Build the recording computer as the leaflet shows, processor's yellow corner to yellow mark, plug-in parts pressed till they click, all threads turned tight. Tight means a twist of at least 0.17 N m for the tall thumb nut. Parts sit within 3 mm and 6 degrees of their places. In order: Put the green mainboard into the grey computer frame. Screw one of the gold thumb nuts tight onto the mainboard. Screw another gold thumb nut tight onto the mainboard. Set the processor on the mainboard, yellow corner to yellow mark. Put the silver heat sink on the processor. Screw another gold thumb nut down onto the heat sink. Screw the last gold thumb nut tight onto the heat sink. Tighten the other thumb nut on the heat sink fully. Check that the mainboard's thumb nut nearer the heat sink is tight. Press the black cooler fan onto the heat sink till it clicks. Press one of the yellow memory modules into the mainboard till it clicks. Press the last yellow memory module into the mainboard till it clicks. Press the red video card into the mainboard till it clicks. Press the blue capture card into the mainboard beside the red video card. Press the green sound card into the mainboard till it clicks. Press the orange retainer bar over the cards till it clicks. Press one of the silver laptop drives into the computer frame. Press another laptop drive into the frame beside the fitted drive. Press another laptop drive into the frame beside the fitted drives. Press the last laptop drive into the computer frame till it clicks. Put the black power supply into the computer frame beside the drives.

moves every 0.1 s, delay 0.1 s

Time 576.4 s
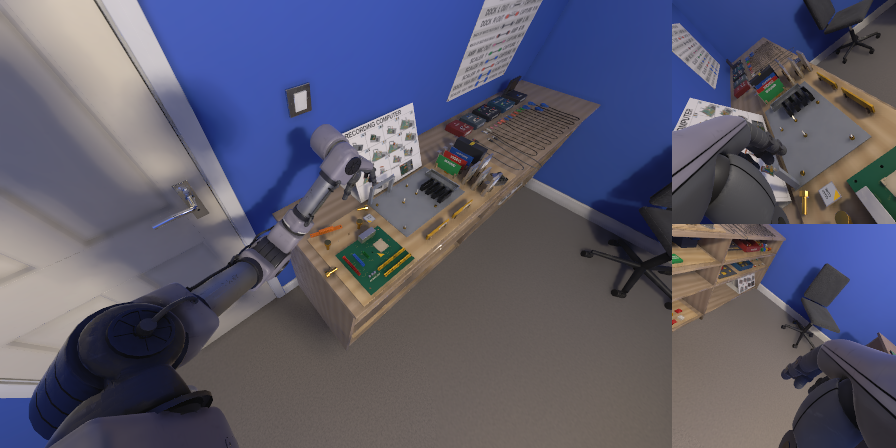C552 R649641216500600500579500562096t515488623i526605624m505606625r484606622l460602603e569633167 L518626383500600500421500438096t515512623i526395624m505394625r484394622l460398603e456628322 E552553

hold
R500498500 L500498500
R500494500e500494500 L500494500e500494500
R500489500e500488500 L500489500e500488500
R500484500e499483500 L500484500e499483500
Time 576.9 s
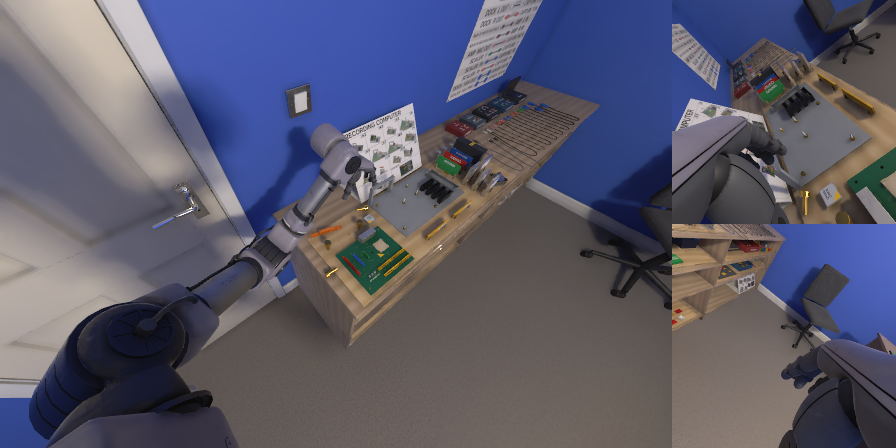C552 R649639216500600500579500562096t515488623i526605624m505606625r484606622l460602603e569633167 L518625383500600500421500438096t515512623i526395624m505394625r484394622l460398603e456627322 E552553

R500479500e500480500 L500479500e500480500
R500473500e502477501 L500473500e502476502
R500474500e502478501 L500474501e502477502
R500477500e501479501 L500477500e501478501
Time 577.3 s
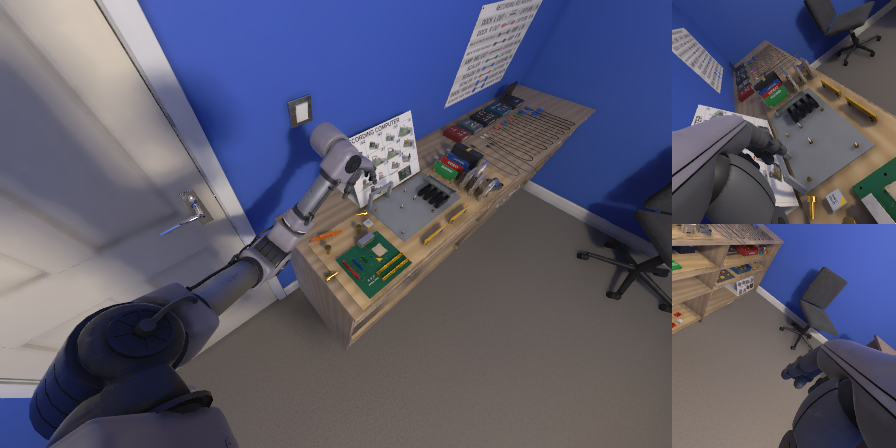C553 R649639212500600500578500562096t515488623i526605624m505606625r484606622l460602603e570634163 L518625379500600500422500438096t515512623i526395624m505394625r484394622l460398603e456628317 E552553

R500480500e500480500 L500480500e500480500
R500481500e500480500 L500481500e500480499
R500480500e500480500 L500480500e500480500
R500480500e500479500 L500480500e500479500
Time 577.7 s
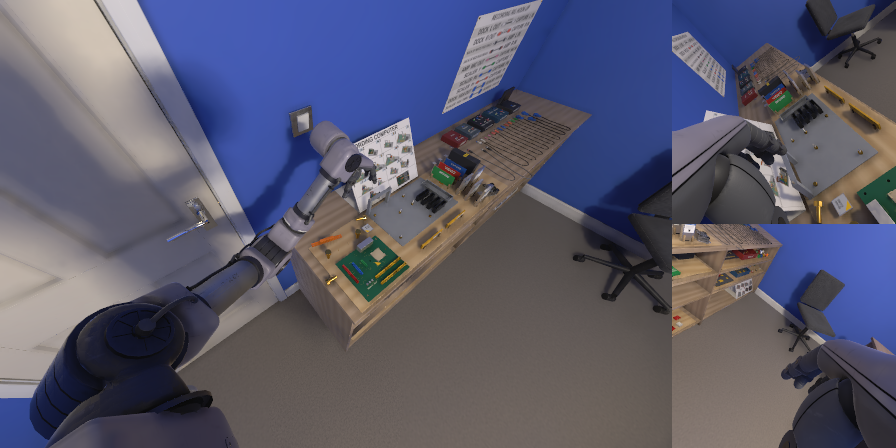C553 R650639211500600500579500562096t515488623i526605624m505606625r484606622l460602603e571634162 L519625378500600500421500438096t515512623i526395624m505394625r484394622l460398603e457628317 E552553

R500479500e500479500 L500479500e500479500
R500481500e500480500 L500481500e500480500
R500481500e499480500 L500481500e500480500
R500480500e500479500 L500480500e500479500
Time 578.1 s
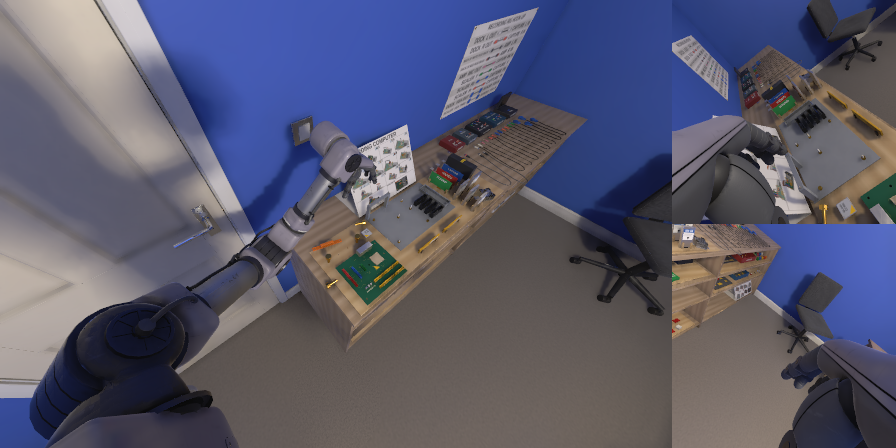C552 R650638218500600500579500562096t515488623i526605624m505606625r484606622l460602603e571633169 L520624385500600500421500438096t515512623i526395624m505394625r484394622l460398603e458627324 E552553

R500479500e500479500 L500479500e500479500
R500479500e500479500 L500478500e500479500
R500480500e500480500 L500480500e500480500
R500480500e500480500 L500481500e500480500
